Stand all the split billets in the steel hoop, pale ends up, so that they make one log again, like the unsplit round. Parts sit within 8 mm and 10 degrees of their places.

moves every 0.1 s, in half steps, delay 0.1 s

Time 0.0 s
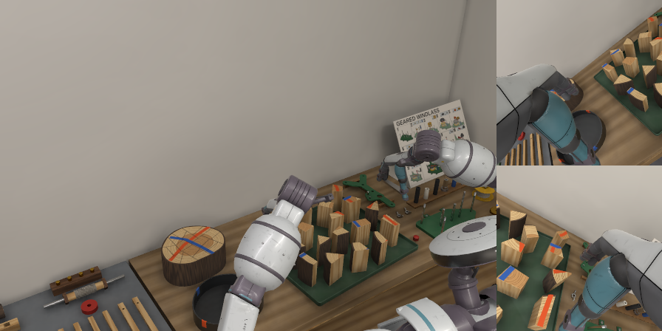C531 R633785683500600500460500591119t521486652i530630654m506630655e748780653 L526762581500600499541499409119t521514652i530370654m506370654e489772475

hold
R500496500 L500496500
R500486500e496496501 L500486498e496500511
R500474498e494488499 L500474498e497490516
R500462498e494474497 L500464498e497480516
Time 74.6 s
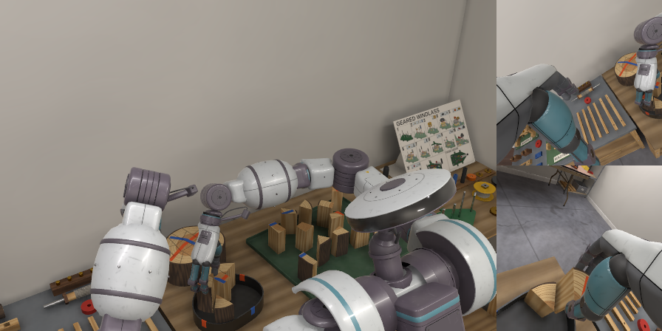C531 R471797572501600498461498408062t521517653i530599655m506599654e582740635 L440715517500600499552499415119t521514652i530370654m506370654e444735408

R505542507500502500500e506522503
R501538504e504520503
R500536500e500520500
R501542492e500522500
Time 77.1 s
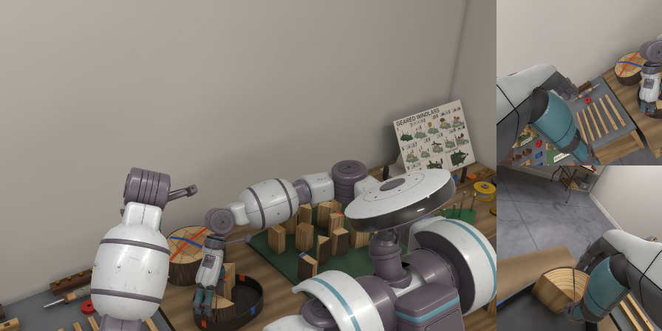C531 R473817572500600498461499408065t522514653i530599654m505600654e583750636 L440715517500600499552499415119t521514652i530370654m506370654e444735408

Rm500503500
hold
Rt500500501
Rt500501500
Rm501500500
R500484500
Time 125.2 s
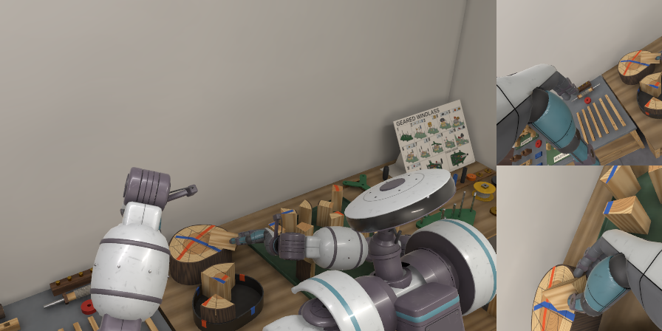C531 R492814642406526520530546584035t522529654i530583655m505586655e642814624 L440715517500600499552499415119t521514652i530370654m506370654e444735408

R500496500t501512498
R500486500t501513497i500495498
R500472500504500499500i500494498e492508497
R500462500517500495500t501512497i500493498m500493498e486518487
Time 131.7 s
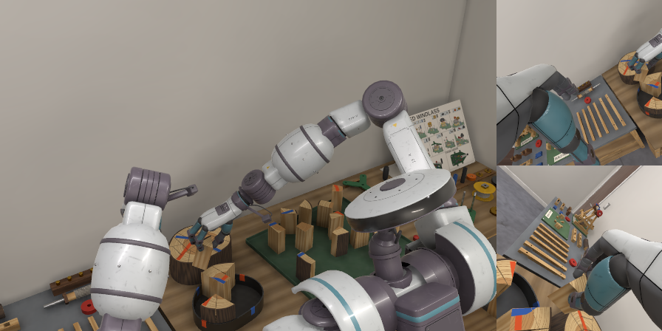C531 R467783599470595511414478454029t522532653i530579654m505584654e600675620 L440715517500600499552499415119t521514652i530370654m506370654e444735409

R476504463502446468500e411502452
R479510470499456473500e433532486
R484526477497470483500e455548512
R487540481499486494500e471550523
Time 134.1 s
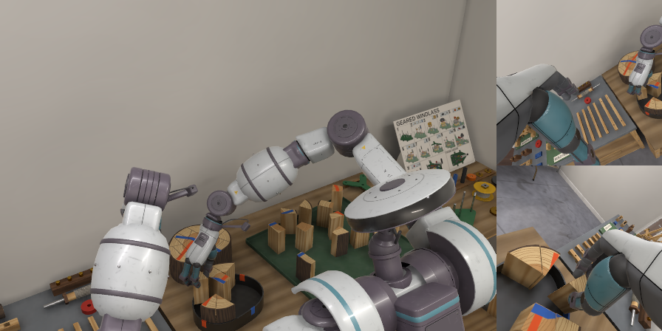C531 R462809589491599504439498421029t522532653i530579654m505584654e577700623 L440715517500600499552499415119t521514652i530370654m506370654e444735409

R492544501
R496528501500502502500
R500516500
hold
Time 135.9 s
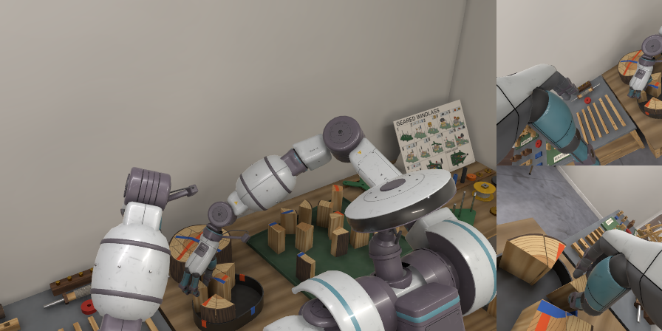C531 R461818589489599506437498422029t522532653i530579654m505584654e574705624 L441715517500600499552499415119t521514652i530370654m506370654e444735409

R500504502501500504500
hold
hold
R500498502502502502500
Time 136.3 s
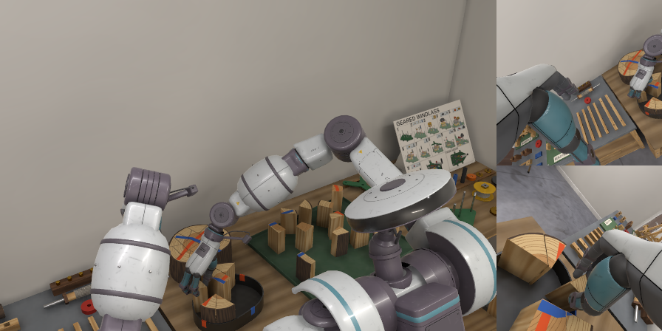C531 R461818589487599507437497422029t522532653i530579654m505584654e575704624 L441715517500600499552499415119t521514652i530370654m506370654e444735409

R502494502503502505500
R502496502
R500500502502502502500
R498506502
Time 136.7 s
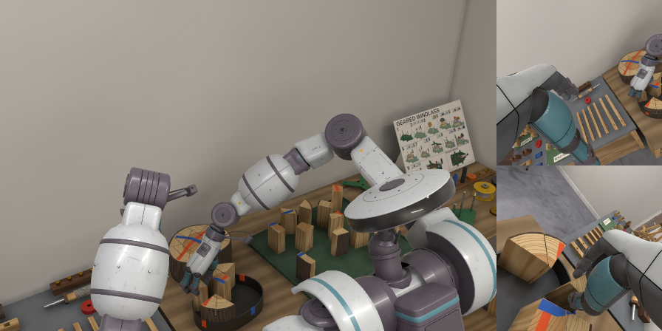C531 R461817589485599509437497423029t522532653i530579654m505584654e576703624 L440715517500600499552499415119t521514652i530370654m506370654e444735409

R498508500
hold
hold
Rt501513497i499495499m501493498
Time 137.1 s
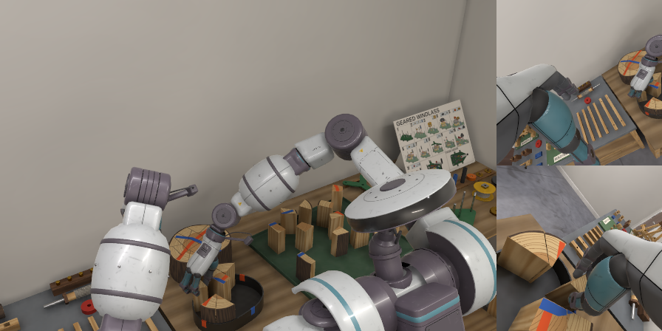C531 R461818590485598509436497423029t522532653i530579654m505584654e575703624 L441715517500600499552499415119t521514652i530370654m506370654e444735409

Rt500504499i500498499m500498499
Rt500499500i500501500m500501500
hold
Ri500501500m500501500
Rt500499500i500501500m500501500
R500502500t500498500i500503500m500503500
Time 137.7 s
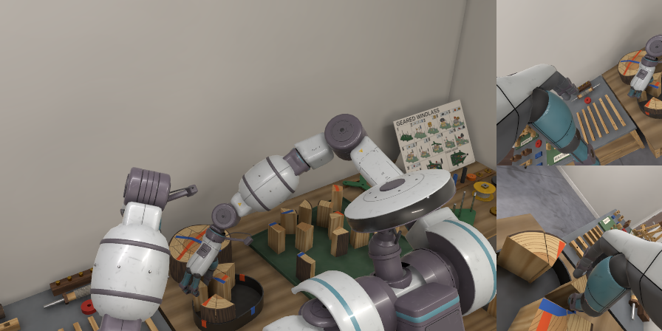C531 R461818589485598509436497423033t521530653i531580654m505586654e575703624 L440715517500600499552499415119t521514652i530370654m506370654e444735409

Rt500494500i499510501m500507500
Rt500494500i499512500
Rt500496500i499508500m501503500
Rt500499500i500502500m501499500
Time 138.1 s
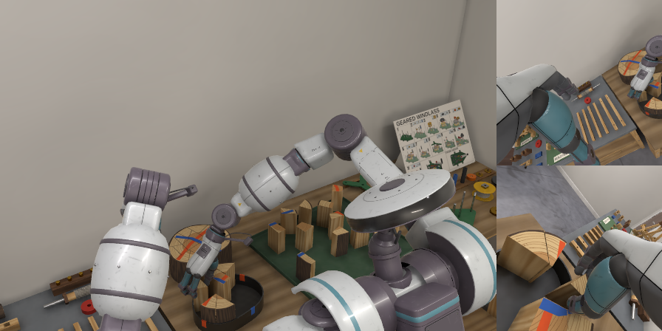C531 R461818590485598509436497423047t521524653i530590654m505592654e575703624 L440715517500600499552499415119t521514652i530370654m506370654e444735409

Rt500501500
Rm500499500
hold
R500496500
R500470500
R500436500
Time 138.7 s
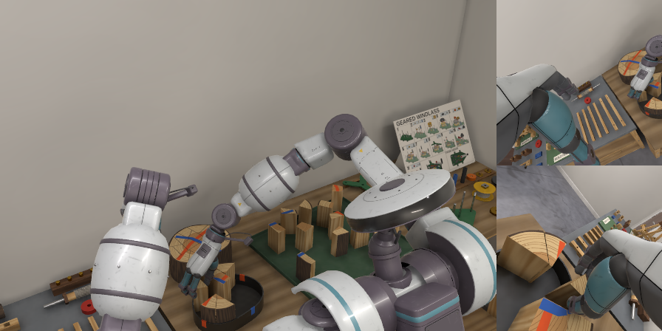C531 R461818589485598509436497423045t521525653i530591655m506591654e575703624 L440715517500600499552499415119t521514652i530370654m506370654e444735409

R500404500
R502388500
R500378500
R500378500e535446488
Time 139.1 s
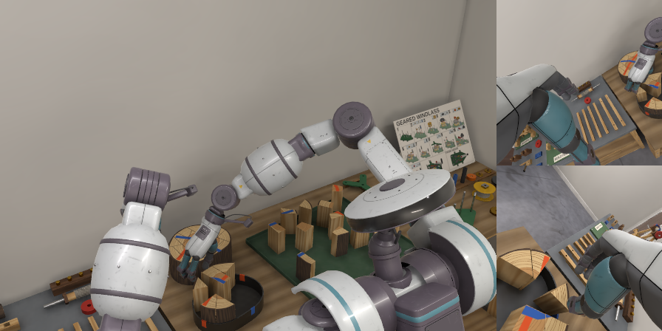C531 R461797590485598509436497423045t521525653i530591655m506591654e580692621 L440715517500600499552499415119t521514652i530370654m506370654e444735409

R500388500e533462496
R500400502e529468495
R500418502e521480498
R500440500e517494505
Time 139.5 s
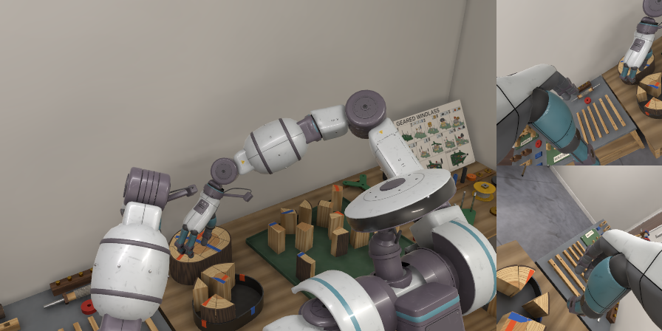C531 R461774590484598509436497423045t521525653i530591655m506591654e587682619 L440715517500600499552499415119t521514652i530370654m506370654e444735408

R498468500e509502506
R498488502
hold
hold
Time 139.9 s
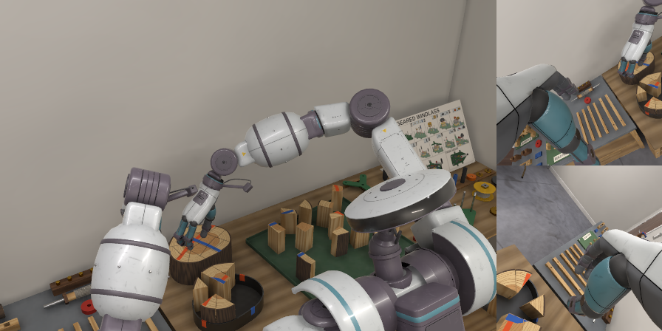C531 R461769589485598509436497423045t521525653i530591655m506591654e589682620 L440716517500600499552499415119t521514652i530370654m506370654e444735408

hold
R500498498
R498494498497500504500
R497488495493500507500e511504508
R495482495490502510500e512506510
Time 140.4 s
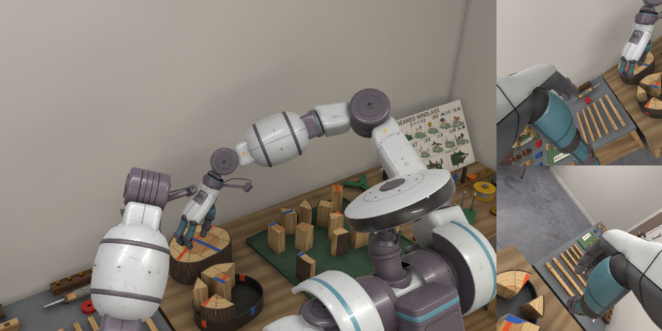C531 R461768589484598508436496423045t521525653i530591655m506591654e589682620 L440715517500600499552499415119t521514652i530370654m506370654e444735408

R493474493487502514500e520504512
R494468491485504518500e527508517
R493460495482506521500e533512522
R492452499480508523500e538516525
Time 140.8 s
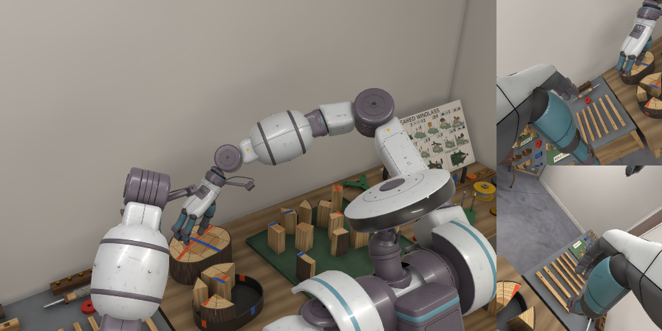C531 R459763587475597500436483425045t521525653i530591655m506591654e594682623 L440715517500600499552499415119t521514652i530370654m506370654e444735408

R491444505479510527500e542520528
R492440511479512529500e548522529
R494434521479516529500e553526532
R499430530479520529500e559530533
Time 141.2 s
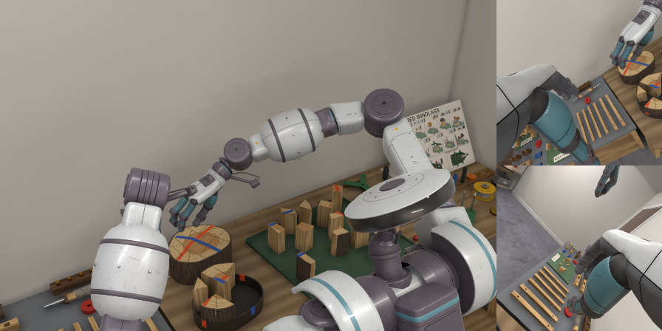C531 R457751588457590489436461434045t521525653i530591655m506591654e602685628 L440715517500600499552499415119t521514652i530370654m506370654e444735408

R505428541479526529500e563530532
R511432555479530527500e568532530
R517436566479532525500e570534529
R527446576480534519500e572536527
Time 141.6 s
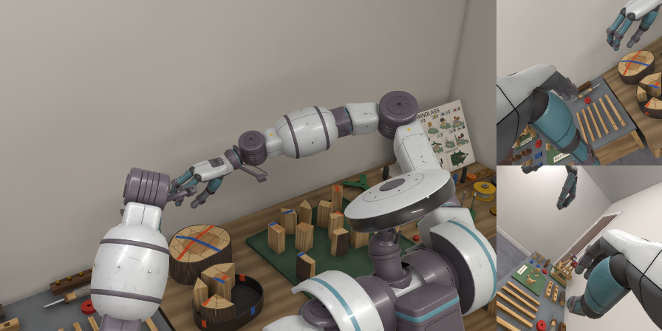C531 R456736596439578486435440453045t521525653i530591655m506591654e615690634 L440715517500600499552499415119t521514652i530370654m506370654e444735408

R536456584483536515500e577540526
R545466589484538509500
R557482591486540501500e582540519
R567494591485538495500e585540515
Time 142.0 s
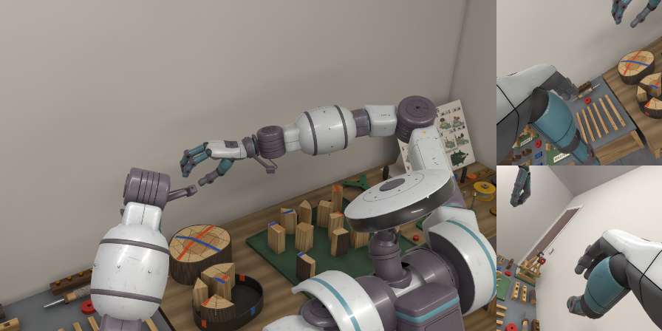C531 R463726613428569494433429478045t521525653i530591655m506591654e630697639 L440716517501600499552499415119t521514652i530370654m506370654e444735408

R579510583486536489500e583540511
R586524576487532483500e584540507
R596534566487528479500e585536501
R604544557486524473500e584534497
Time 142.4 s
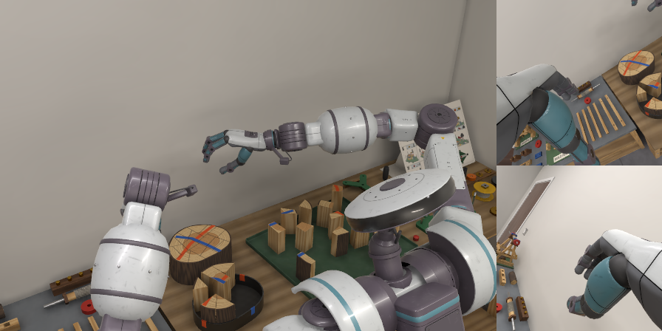C531 R479728631433574505426433504045t521525653i530591655m506591654e648705641 L440715517500600499552499415119t521514652i530370654m506370654e444735408

R612550546487522469500e585534493
R619556538488518465500e584526486
R622558532490514464500e580526484
R621556528492512464500e575522481
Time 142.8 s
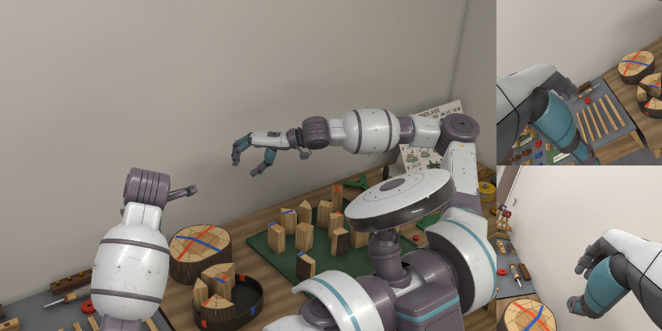C531 R503739642450586506416450523045t521525653i530591655m506591654e666713640 L440716517501600499552499415119t521514652i530370654m506370654e444735408

R617554525492512464500e569518480
R613548524492512466500e563516479
R608542521493510468500
R600542520495510471500
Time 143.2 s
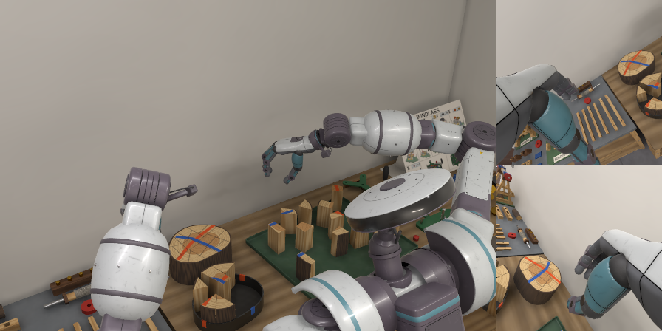C531 R529750647473596504409473532045t521525653i530591655m506591654e682718636 L440715517500600499552499415119t521514652i530370654m506370654e444735408

R591532516495508473500
R579528514496508475500
R563522511498506479500
R549518509497504483500
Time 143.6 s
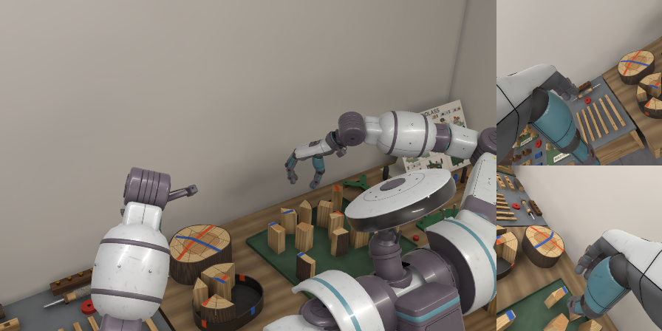C531 R549758650491600501408491538045t521525653i530591655m506591654e692721631 L440715517500600499552499415119t521514652i530370654m506370654e444735408

R535510506498504489500
R522506504499504494500
R510502502
R502500500500500498500
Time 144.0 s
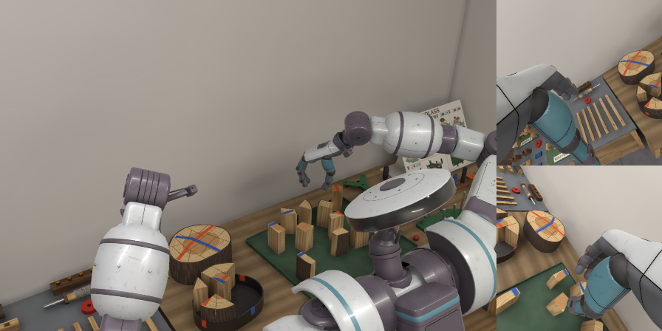C531 R558761651499600500409499541045t521525653i530591655m506591654e695722629 L440715517500600499552499415119t521514652i530370654m506370654e444735408

hold
hold
R511510506500516500500t500499500i500501500m500501500
R526518513500534500500t500496500i500505500m500505500
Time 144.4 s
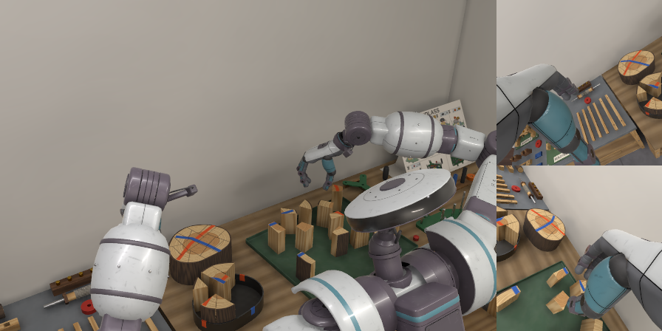C531 R558761651500600500409500541045t521525653i530591655m506591654e695722629 L440715517500600499552499415119t521514652i530370654m506370654e444735408

R542528518500550500500t500492500i500508500m500508500
R549532521500560500500t500489500i500510500m500510500
R553536522500566498500t500490500i500509500m500509500e520506489
R555536524500568498500m500506500e512500492
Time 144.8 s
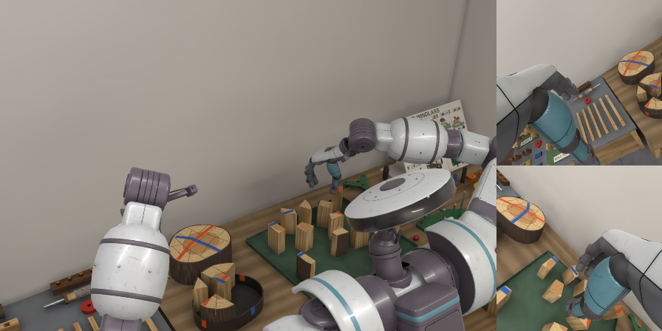C531 R566766654500600500427500568059t521518653i530598655m506598655e700724627 L440715517500600499552499415119t521514652i530370654m506370654e444735408

R555536524502570498500e507504497
R555538524502570498500e498502502
R555540524500570498500
R555538524500570498500
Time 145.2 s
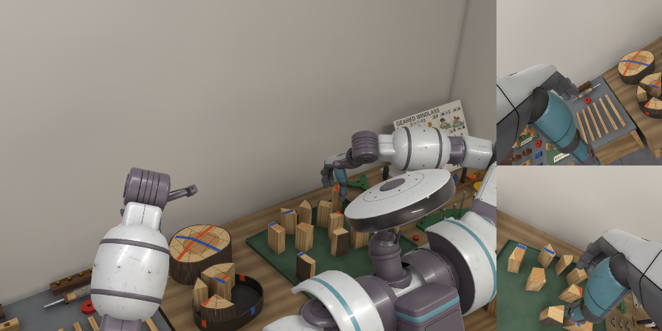C531 R577774659500600500468500595071t521512653i530604655m506604654e702725626 L440715517500600499552499415119t521514652i530370654m506370654e444735408

R555538524501570496500
R552538526501570496500e477500516
R550542525501570496500e474500518
R549544523500570498500e473502517
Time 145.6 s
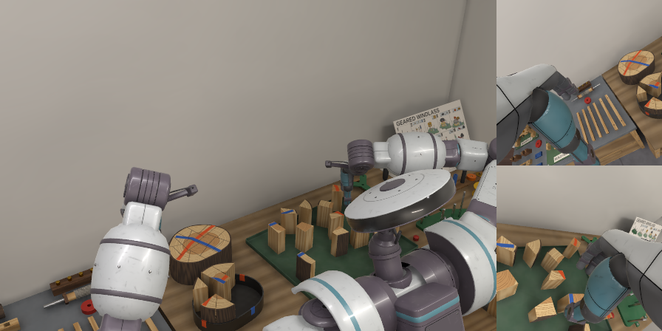C531 R589781664500600500518500598071t521512653i530604655m506604654e699726628 L440715517500600499552499415119t521514652i530370654m506370654e444735409

R547550521500570498500e470506519
R544554518501568496500
R538558515501568496500
R530558513500564498500e462496522
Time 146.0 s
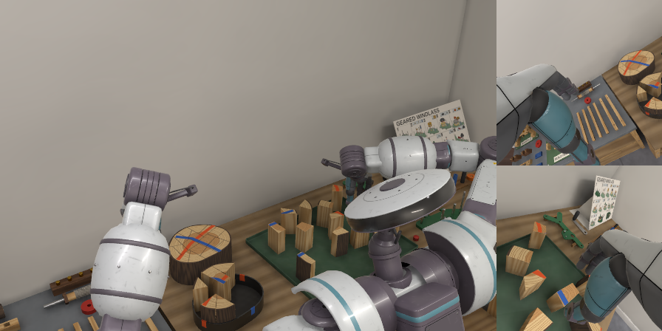C531 R599791669500600500563500578071t521512653i530604655m506604654e694727631 L440715517500600499552499415119t521514652i530370654m506370654e444735408

R524552512500556498500e462474518
R519538509500544498500e467472512 Le500500500
R511522504500526498500
hold
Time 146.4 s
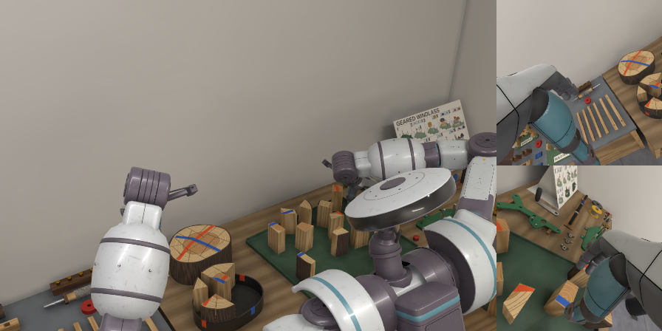C531 R604801671501600501588499547071t521512653i530604655m506604654e688725634 L440715517500600499552499415119t521514652i530370654m506370654e444734408

hold
hold
R500522500
R498542500498498500500
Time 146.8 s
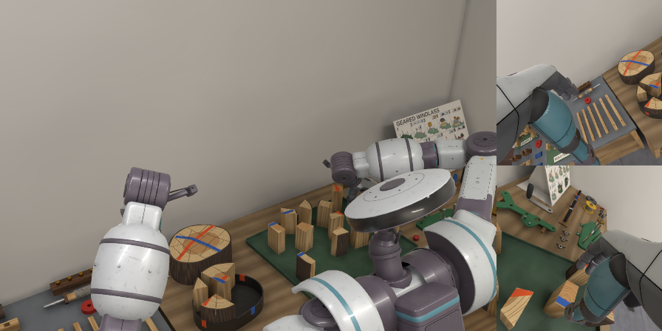C531 R605802671501600501590498543071t521512653i530604655m506604654e687725635 L440715517500600499552499415119t521514652i530370654m506370654e444735408

R500552500
R500550500
R500542500e493510505
R500530498
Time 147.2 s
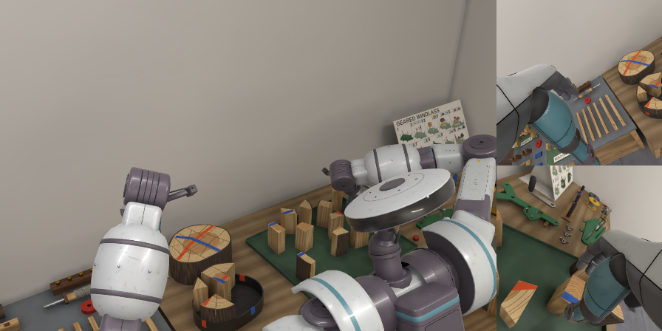C531 R605812671502600500590498544071t521512653i530604655m506604654e685729636 L440715517500600499552499415119t521514652i530370654m506370654e444735408

R498514498
hold
hold
hold
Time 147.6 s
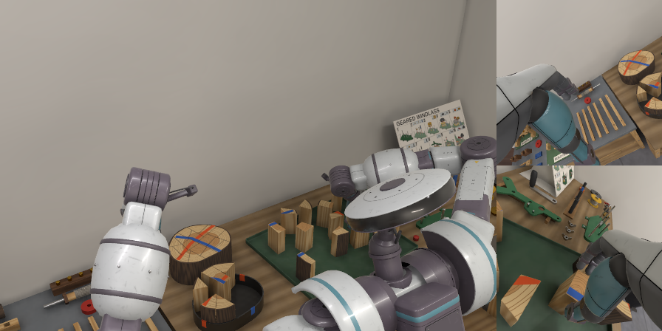C531 R605816671502600500590498544071t521512653i530604655m506604654e685730636 L440715517500600499552499415119t521514652i530370654m506370654e444735408

Rt500506500i500496500m500496500
Rt500507500i500495500m500495500
Ri500495500m500495500
Rt500505500i500495500m500495500
Ri500495500m500495500
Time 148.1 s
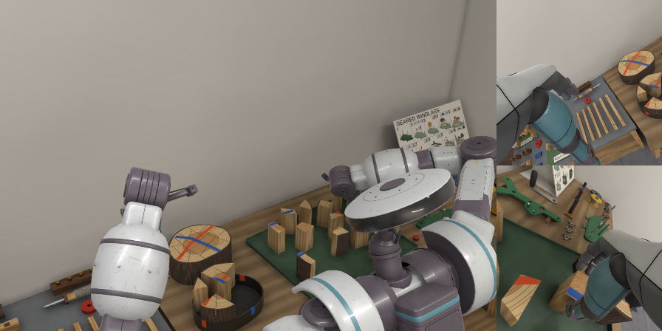C531 R605816671502600500590499544061t521518653i530599655m506600655e685730636 L440715517500600499552499415119t521514652i530370654m506370654e444735408

Rt500503500i500495500m500495500
Rt500499500i500499500m500500499
Rt501507499i500497499m500499499
Rt501514498i500493499m500497499
R500500500500500498500t501518497i499490498m500495499
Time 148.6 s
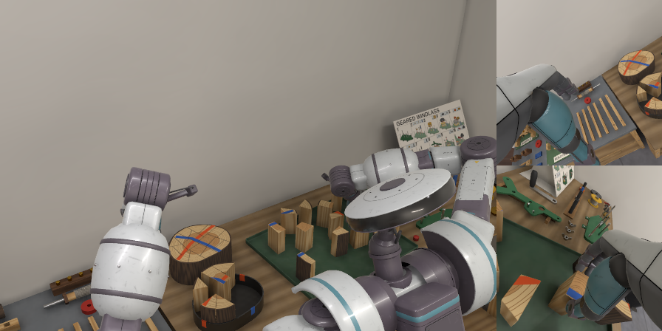C531 R605816671502600500590499544057t521519653i530596655m506597654e685730636 L440715517500600499552499415119t521514652i530370654m506370654e444735408

R500482500
R500448500t501517498i500488499m500493499
R502408500e514468490
R500380500e513456486
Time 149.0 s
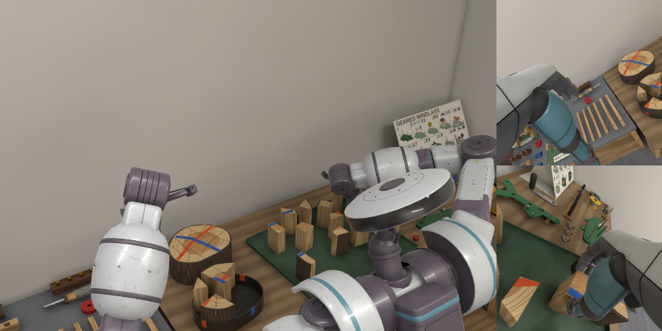C531 R605812671502600500590498544054t521522653i530596654m506596654e685728636 L440715517500600499552499415119t521514652i530370654m506370654e444735408

R486378489500498500500e498440489
R460394473500492500500e473416493
R427424454500488500500e441406502
R403462438498486498500e416432515
